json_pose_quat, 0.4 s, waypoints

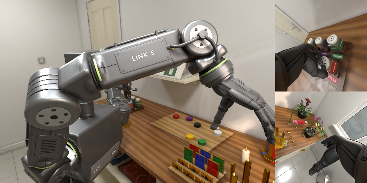R 567 -107 1299, 0 0 -100, 100 0 0, 81, tips 13 -10 103, 18 89 104, 3 90 105, -11 90 102, -24 88 86. L -216 823 954, 0 0 -100, 43 -90 0, 17, tips 14 -19 91, 14 -61 91, 5 -37 62, -8 -34 55, -18 -33 50. Base. Camera 530 -493 1491, -43 86 -29, 90 44 -5
{"right": {"position": [0.567, -0.107, 1.299], "rotation": [0.000, 0.708, 0.707, -0.001], "gripper": 0.081, "thumb": [0.013, -0.010, 0.103], "index": [0.018, 0.089, 0.104], "middle": [0.003, 0.090, 0.105], "ring": [-0.011, 0.090, 0.102], "little": [-0.024, 0.088, 0.086]}, "left": {"position": [-0.216, 0.823, 0.954], "rotation": [0.001, 0.975, 0.222, -0.002], "gripper": 0.017, "thumb": [0.014, -0.019, 0.091], "index": [0.014, -0.061, 0.091], "middle": [0.005, -0.037, 0.062], "ring": [-0.008, -0.034, 0.055], "little": [-0.018, -0.033, 0.050]}, "base": [0.000, 0.000, 0.000]}

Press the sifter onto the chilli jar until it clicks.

{"left": {"position": [-0.216, 0.824, 0.949], "rotation": [0.001, 0.975, 0.222, -0.003], "gripper": 0.015, "thumb": [0.014, -0.020, 0.090], "index": [0.015, -0.057, 0.091], "middle": [0.005, -0.037, 0.063], "ring": [-0.008, -0.034, 0.056], "little": [-0.018, -0.033, 0.051]}}
